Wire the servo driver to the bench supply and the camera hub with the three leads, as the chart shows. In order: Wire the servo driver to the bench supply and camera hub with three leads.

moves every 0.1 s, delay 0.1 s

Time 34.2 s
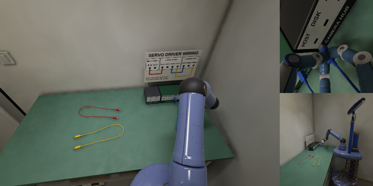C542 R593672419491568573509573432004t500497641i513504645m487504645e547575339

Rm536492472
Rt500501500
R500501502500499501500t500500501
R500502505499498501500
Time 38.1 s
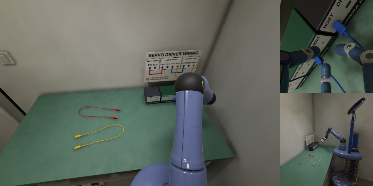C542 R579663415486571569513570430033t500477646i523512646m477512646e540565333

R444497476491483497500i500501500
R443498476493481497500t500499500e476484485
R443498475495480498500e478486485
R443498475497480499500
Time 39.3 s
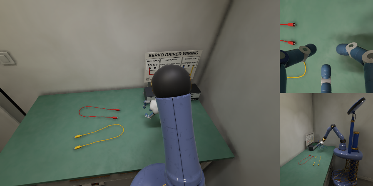C542 R509661383452581535567559454038t500473646i524514647m476513647e519548313

R445501477499481501500
R445502477500481500500
R444502477500481500500
R444502477500481500500
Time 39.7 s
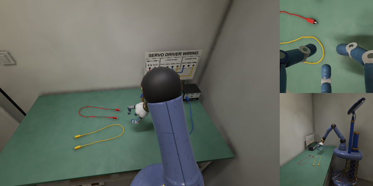C542 R485662373445581520577559474038t500473646i524514647m476513647e512547309

R445502477500482501500
R445503477500482501500
R444503477500481500500e477509497
R444504477500481500500e475511498
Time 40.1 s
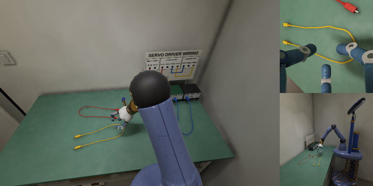C542 R462663363441581504581559495038t500473646i524514647m476513647e505549308

R444505477500482501500e475513499
R444506477500482501500
R444507477500483500500
R445509477500487500500
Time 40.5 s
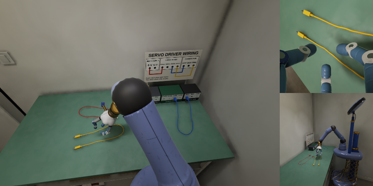C542 R439665352443581488579559517038t500473646i524514647m476513647e494554307

R449510479500490501500
R457511482500494501500
R466511486500497501500
R478510491
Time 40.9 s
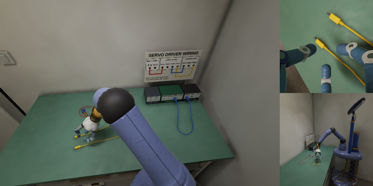C542 R418670343446581479576558529038t500473646i524514647m476513647e484562306

R489509495
R496505498
hold
hold
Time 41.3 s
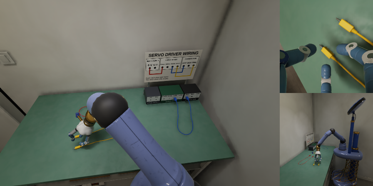C542 R411673340445581478575559530038t500473646i524514647m476513647e480565306

hold
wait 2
R501500501
hold
hold
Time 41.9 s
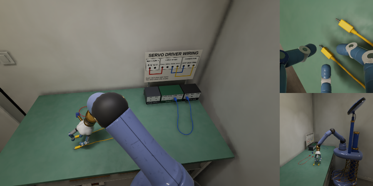C542 R411673340445581479575559530038t500473646i524514647m476513647e481565306

R500499500
hold
R500500499
R499503494
R497506489
R496510487500501500500
R496513488
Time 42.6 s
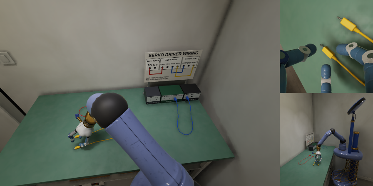C542 R411674338445581479575559530038t500473646i524514647m476513647e480565306

R497514491
R498514495
R499512498
R500508499
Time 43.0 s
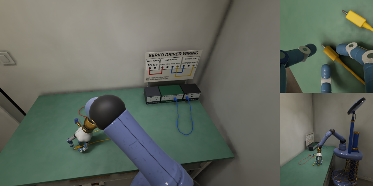C542 R410680334445581479575559529038t500473646i524514647m476513647e478567306

R501504500
hold
Rm500501500
hold
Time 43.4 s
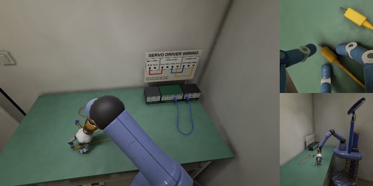C542 R410682334445581479575559529037t500473646i523513646m477512646e478568307

Rt500502500i498500500m503500500
R500501500t500505500i496498500m504499500
Rm504499500
R499502500t500504500i496498500m504498500
R499502500t500504500i496498500m504498500
R500502500t500504500m504499500
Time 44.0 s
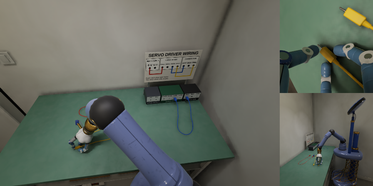C542 R409683334445581479575559529027t500478646i519510646m481510646e478569307

R500503500t500504500i497499500m504499500
Rt500504500i496499500m504499500
R500502500t500504500i497500501
Rt500504500i497500501m503500501
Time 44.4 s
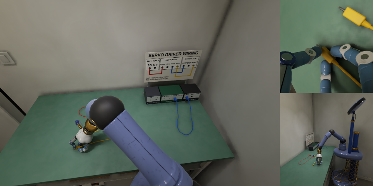C542 R409684334445581479575559529017t500483646i515507646m486507646e477569307

Rt500504500i497500501m503500501
R500500500t500504500i496500501m503500501
R500498500t500501500i498501500m501501500
R499496499t500504497i493498496m507498496
